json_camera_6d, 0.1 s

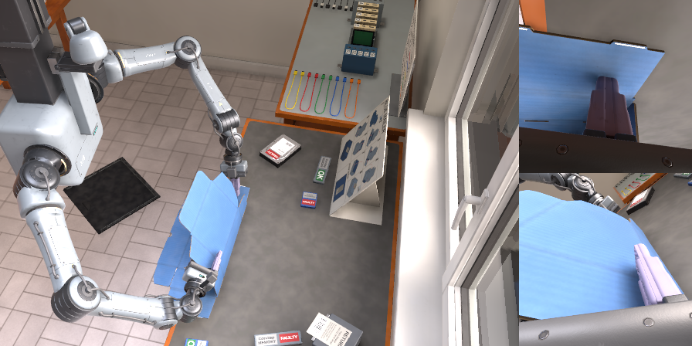R -163 252 1698, 23 -73 65, 86 46 21, 60. L -88 73 2005, 8 93 37, 98 0 -21, 0. Base. Camera 2310, 0 -67 -74
{"right": {"position": [-0.163, 0.252, 1.698], "rotation": [0.448, -0.515, -0.731, 0.865, 0.457, 0.208], "gripper": 0.060}, "left": {"position": [-0.088, 0.073, 2.005], "rotation": [0.197, -0.377, 0.905, 0.978, 0.004, -0.211], "gripper": 0.000}, "base": [0.000, 0.000, 0.000]}

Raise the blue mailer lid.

{"right": {"position": [-0.188, 0.256, 1.711], "rotation": [0.294, -0.586, -0.755, 0.928, 0.363, 0.079], "gripper": 0.060}, "left": {"position": [-0.090, 0.079, 2.011], "rotation": [0.195, -0.381, 0.904, 0.978, 0.003, -0.210], "gripper": 0.000}, "base": [0.000, 0.000, 0.000]}
